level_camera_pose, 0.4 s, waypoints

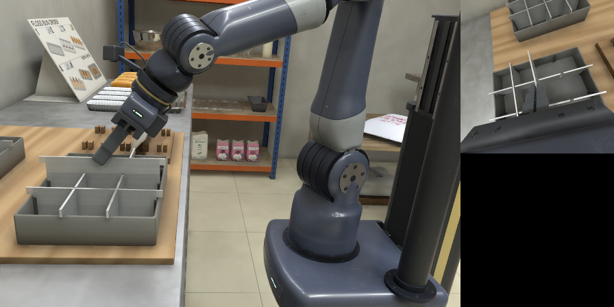R -189 228 599, -60 80 -5, -8 -1 100, 2. Base. Camera 329, 2 33 94, 100 -7 0
R453557400440580495492499600002 B500500500

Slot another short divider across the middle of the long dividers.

R453559400440580495492500600000
